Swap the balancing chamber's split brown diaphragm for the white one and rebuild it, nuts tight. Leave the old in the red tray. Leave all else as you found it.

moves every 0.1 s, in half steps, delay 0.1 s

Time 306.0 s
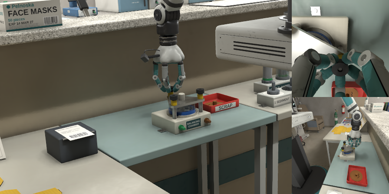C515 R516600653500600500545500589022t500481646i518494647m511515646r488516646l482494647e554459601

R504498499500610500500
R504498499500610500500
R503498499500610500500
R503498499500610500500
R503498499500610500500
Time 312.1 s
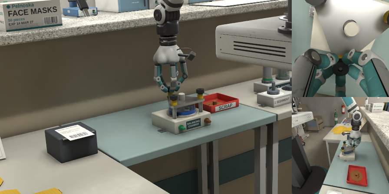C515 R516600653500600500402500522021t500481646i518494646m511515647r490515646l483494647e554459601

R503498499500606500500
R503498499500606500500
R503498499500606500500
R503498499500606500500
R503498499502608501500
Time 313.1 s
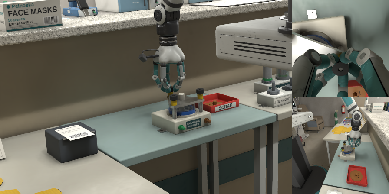C515 R516601653501600500556500583021t500482646i516489645m515511646r494517646l483499646e554459601

R502496501500608500500i484517488m481488488r502476488l522497488
R502496501502608501500i485518488m480489488r501475487l523495488
R502496501502608501500i486520488m478491488r500474487l523493488
R502496501502608501500i487522488m477492488r499474487l524490488
R504496501502586501500i487524488m475494488l523487488
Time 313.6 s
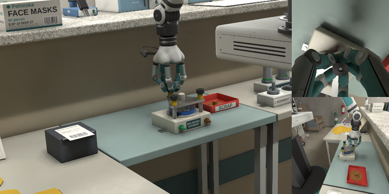C515 R516601653501600500600499501021t500482646i514487645m517509646r494517646l483502646e554459601

R504496501500560500500t501515492i488524488m473495488r500474487l523484489
R503498499500482500500
Rt501515491m472496488l524484488
hold
R503498499
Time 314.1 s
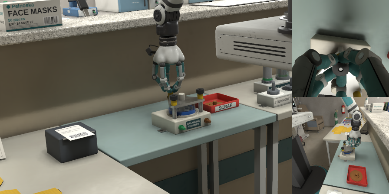C515 R516601653501600500598500478020t500482646i514488645m515510646r491515646l483500646e554459601

hold
Rt501509495i491512493m485494493r505487493l516495492
R503498499499502502500t500502499i499503499m497499499r500497499l503499499
Rt500499500i501500500m500501500r499500500l500499500
Rr499500500l499499500
R503498499500504500500t500499500i501501500m499502500r499500500l499498500
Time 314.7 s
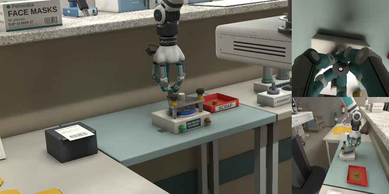C515 R516601653500600500598500478024t500480647i515486645m517510646r491517647l481502646e554459601

Ri501501500r499500500l499498500
Rt500496500i504500500m501504500r497502500l496497500
Rt500492500i510501500m502510500r493506499l491493500
Rt500489500i516500500m503515499r492508499l490492500
R502496501t500488500i515502501m503514500r492510500l489492500
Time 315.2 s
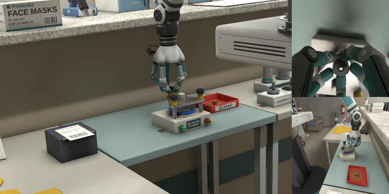C515 R516601653500600500597500477030t500476647i519486645m518515646r488519647l478498646e554459601

R502490501t500489500i513500501m504511500r493509500l489494500
R503478499t500493500i507501501r495507501
R505466497l496497500
R509452490
R516446476
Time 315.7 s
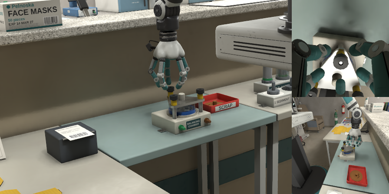C515 R516597653500600500597500477059t500462647i535488646m522530646r479530647l464489646e555456599

R532450451
R544462432
R552470422
R553476418
R553476418
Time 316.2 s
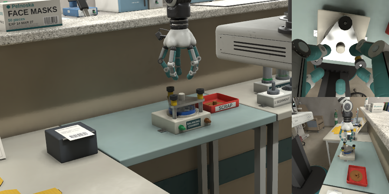C515 R526585637500600500597500477060t500462647i535488646m523530646r478531647l464488646e562442589

R552478420
R552478422
R547480431
R535484448
R523490467
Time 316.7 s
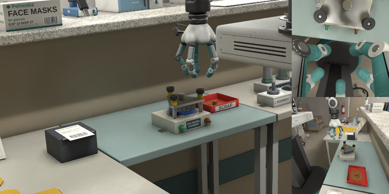C515 R538580619500600500597500477060t500462647i536488646m523530646r478531647l464488646e571431576

R511496485
hold
hold
hold
hold
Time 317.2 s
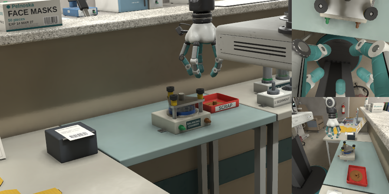C515 R541579615500600500597500477060t500462647i536488646m523530646r478531647l464488646e573429573

hold
hold
hold
hold
hold
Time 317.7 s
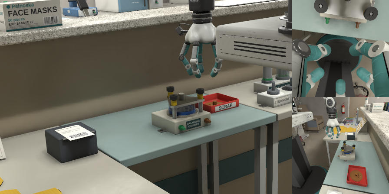C515 R541579615500600500597500477060t500462647i536488646m523530646r478531647l464488646e572429573

R504498499
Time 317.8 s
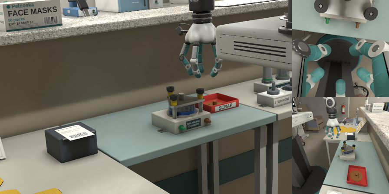C515 R541579615500600500597500477060t500462647i536488646m523530646r478531647l464488646e572429573

done
